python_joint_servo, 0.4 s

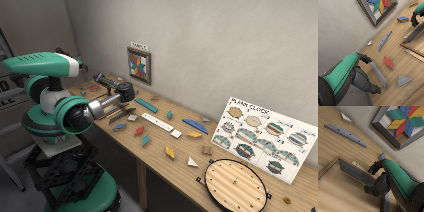R joints 110 13 -95 104 59 -87 94, 495 84 50, 1 0 -100, 100 -1 1, 43, tips 15 18 124, 24 76 125, 7 76 125, -10 40 66, -21 39 59. L joints 117 105 -78 120 97 -77 6, 416 420 172, 0 0 -100, -98 18 0, 90, tips 15 4 125, 24 -98 126, 6 -102 126, -10 -41 65, -22 -39 59. Torso joints 173. Base. Camera -170 -952 764, 63 53 -57, 65 -76 2
right.servo_j([1.924, 0.221, -1.661, 1.810, 1.027, -1.514, 1.636])
right.gripper.move(0.043)
right.move_thumb(0.015, 0.018, 0.124)
right.move_index(0.024, 0.076, 0.125)
right.move_middle(0.007, 0.076, 0.125)
right.move_ring(-0.010, 0.040, 0.066)
right.move_little(-0.021, 0.039, 0.059)
left.servo_j([2.048, 1.838, -1.367, 2.095, 1.685, -1.351, 0.099])
left.gripper.move(0.090)
left.move_thumb(0.015, 0.004, 0.125)
left.move_index(0.024, -0.098, 0.126)
left.move_middle(0.006, -0.102, 0.126)
left.move_ring(-0.010, -0.041, 0.065)
left.move_little(-0.022, -0.039, 0.059)
torso.move(0.173)
base.move(0.000, 0.000, 0.000)

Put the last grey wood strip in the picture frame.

right.servo_j([2.001, 0.427, -1.605, 1.984, 1.120, -1.543, 1.577])
right.move_middle(0.006, 0.076, 0.125)
left.servo_j([1.981, 1.667, -1.523, 1.751, 2.019, -1.312, -0.728])
left.gripper.move(0.056)
left.move_thumb(0.015, -0.013, 0.125)
left.move_index(0.024, -0.080, 0.126)
left.move_middle(0.006, -0.082, 0.125)
left.move_ring(-0.010, -0.041, 0.066)
left.move_little(-0.021, -0.039, 0.059)
